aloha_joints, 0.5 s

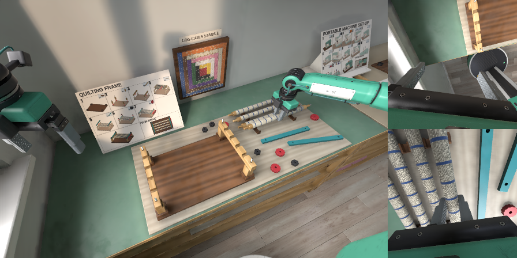R joints 80 82 -87 93 -92 83 -59, 511 -595 74, 0 0 -100, -94 34 0, 24. L joints 120 28 -95 68 111 -107 -3, 664 195 427, 0 0 -100, -71 -71 -1, 110. Torso joints 581. Base. Camera 296 112 709, 52 -42 -75, -67 -74 -5
[2.089, 0.485, -1.667, 1.189, 1.942, -1.873, -0.051, 1.00, 1.399, 1.438, -1.522, 1.631, -1.605, 1.446, -1.024, 0.22, 0.581, 0.000, 0.000, 0.000]

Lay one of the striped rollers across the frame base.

[2.094, 0.485, -1.676, 1.189, 1.948, -1.868, -0.052, 1.00, 1.600, 1.319, -1.480, 1.712, -1.551, 1.684, -0.826, 0.00, 0.581, 0.000, 0.000, 0.000]
